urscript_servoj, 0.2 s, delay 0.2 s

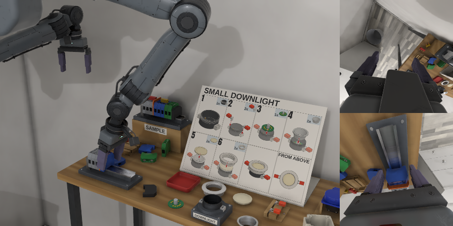R joints 9 76 -87 118 -7 -28 25, 130 -295 60, 9 25 -96, -94 35 0, 70. L joints 24 -11 -40 88 19 -114 24, 460 -54 268, 0 0 -100, 0 -100 0, 94. Torso joints 612. Base. Camera -1054 -744 707, 91 19 -36, 20 -98 0
servoj([0.1544, 1.3273, -1.5180, 2.0666, -0.1232, -0.4824, 0.4403]) # right
rq_move(65) # right
servoj([0.4212, -0.1917, -0.7057, 1.5286, 0.3317, -1.9910, 0.4122]) # left
rq_move(0) # left
set_torso([0.612])
set_base([0.000, 0.000, 0.0000])

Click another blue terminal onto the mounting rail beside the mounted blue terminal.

servoj([0.2071, 1.4624, -1.4688, 2.2480, -0.2688, -0.5045, 0.4718]) # right
set_base([0.000, 0.000, -0.0004])
